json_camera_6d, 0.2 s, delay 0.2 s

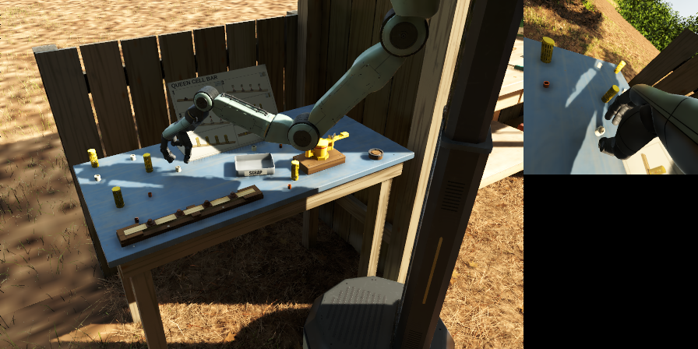R -299 -59 1509, 2 85 53, -96 -13 24, 38, tips 20 28 149, 31 85 150, 8 84 149, -13 49 80. Base. Camera 1641, -2 -85 -53
{"arm": {"position": [-0.299, -0.059, 1.509], "rotation": [-0.272, 0.517, -0.812, -0.962, -0.127, 0.241], "gripper": 0.038, "thumb": [0.020, 0.028, 0.149], "index": [0.031, 0.085, 0.150], "middle": [0.008, 0.084, 0.149], "ring": [-0.013, 0.049, 0.080]}, "base": [0.000, 0.000, 0.000]}

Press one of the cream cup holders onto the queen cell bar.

{"arm": {"position": [-0.304, -0.036, 1.521], "rotation": [-0.274, 0.517, -0.811, -0.962, -0.129, 0.242], "gripper": 0.038, "thumb": [0.020, 0.028, 0.149], "index": [0.030, 0.085, 0.150], "middle": [0.008, 0.085, 0.149], "ring": [-0.013, 0.049, 0.079]}, "base": [0.000, 0.000, 0.000]}
